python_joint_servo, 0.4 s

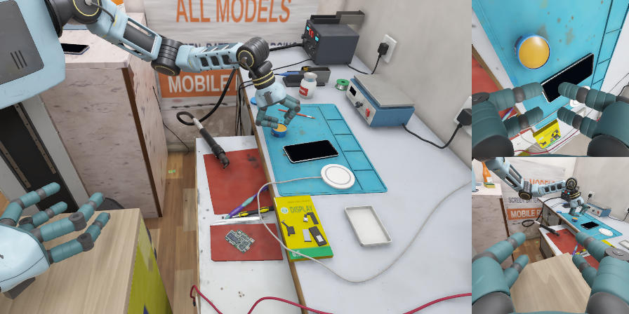R joints 51 31 -41 73 127 -87 5, 494 -57 285, -30 93 -21, 93 33 13, 66, tips 19 -41 131, 19 42 131, -19 41 131, -19 -41 131. L joints 14 45 7 92 -140 80 28, 544 497 146, 49 11 -86, 72 50 48, 17, tips 19 16 109, 19 -17 109, -19 -17 109, -19 17 109. Torso joints 640. Camera 835 -124 637, -43 59 -68, 78 62 4
right.servo_j([0.882, 0.541, -0.710, 1.276, 2.223, -1.527, 0.079])
right.gripper.move(0.066)
right.move_thumb(0.019, -0.041, 0.131)
right.move_index(0.019, 0.042, 0.131)
right.move_middle(-0.019, 0.041, 0.131)
right.move_ring(-0.019, -0.041, 0.131)
left.servo_j([0.237, 0.793, 0.124, 1.613, -2.448, 1.398, 0.491])
left.gripper.move(0.017)
left.move_thumb(0.019, 0.016, 0.109)
left.move_index(0.019, -0.017, 0.109)
left.move_middle(-0.019, -0.017, 0.109)
left.move_ring(-0.019, 0.017, 0.109)
torso.move(0.640)

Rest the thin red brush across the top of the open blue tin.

right.move_index(0.019, 0.041, 0.131)
left.servo_j([0.364, 0.757, 0.310, 1.267, -2.514, 1.368, 0.976])
left.gripper.move(0.016)
